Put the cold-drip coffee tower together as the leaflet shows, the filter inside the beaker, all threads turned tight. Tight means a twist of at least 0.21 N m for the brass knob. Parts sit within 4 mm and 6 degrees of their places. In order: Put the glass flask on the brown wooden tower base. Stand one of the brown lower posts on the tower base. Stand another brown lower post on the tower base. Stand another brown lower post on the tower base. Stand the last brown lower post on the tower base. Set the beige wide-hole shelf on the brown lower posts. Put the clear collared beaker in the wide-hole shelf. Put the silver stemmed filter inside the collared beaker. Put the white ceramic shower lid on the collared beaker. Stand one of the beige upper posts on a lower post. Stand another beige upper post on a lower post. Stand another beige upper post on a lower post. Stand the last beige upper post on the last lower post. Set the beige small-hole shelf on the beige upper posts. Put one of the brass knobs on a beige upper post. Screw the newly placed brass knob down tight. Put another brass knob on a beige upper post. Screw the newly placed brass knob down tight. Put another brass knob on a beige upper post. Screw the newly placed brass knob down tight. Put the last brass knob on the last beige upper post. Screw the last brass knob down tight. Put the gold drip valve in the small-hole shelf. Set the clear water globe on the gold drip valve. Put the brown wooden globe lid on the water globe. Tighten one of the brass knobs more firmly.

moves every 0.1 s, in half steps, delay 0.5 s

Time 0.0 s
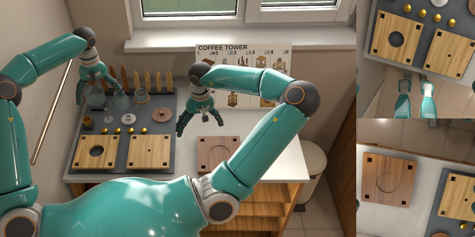C547 R510724447500600500402500478126t500425646i512574647m488574647e567650402 L423708472500600500597500523126t500575645i512426647m488426647e386644407

hold
B500499499
B501496498
B501492495
B502488493
B502484491
B503480489
B503477486
B504474484
B504471483
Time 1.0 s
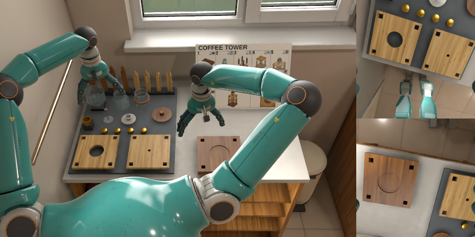C547 R512724447500600500402500479126t500425646i512574647m488574647e569650402 L425708473500600500598500522126t500575645i512426647m488426647e388644408

B504469482
B505467480
B505465479
B505463478
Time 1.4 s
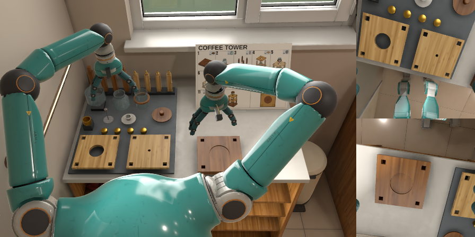C547 R523724449500600500402500482126t500425646i512574647m488574647e579650401 L437708477500600500598500519126t500575645i512426647m488426647e398644413

B505462477
B505462477
B505462477
B505462477
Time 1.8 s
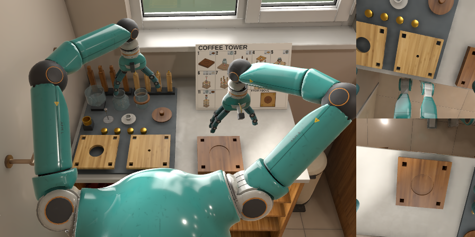C547 R542724449500600500401500488126t500425646i512574647m488574647e594650399 L457708483500600500599500513126t500575645i512426647m488426647e414644422

B505462478
B505464479
B505465479
B505467480
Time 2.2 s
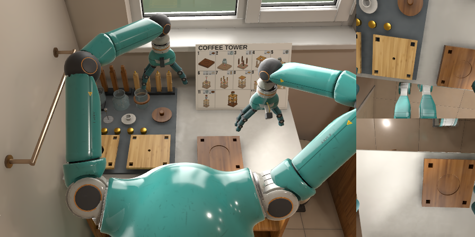C547 R564724449500600500400500495126t500425646i512574647m488574647e613650395 L482708488500600500600500506126t500575645i512426647m488426647e435644430

B504470482
B504472483
B503475485
B503478487
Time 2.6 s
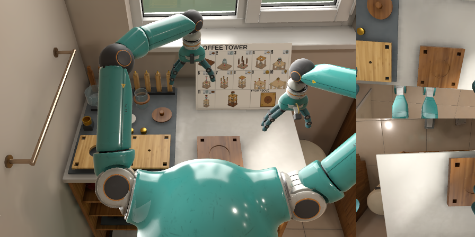C547 R586725448500600500400500501126t500425646i512574647m488574647e631650390 L507708492500600500600500500126t500575645i512426647m488426647e456644437

B503482489
B502485491
B501489494
B501493496
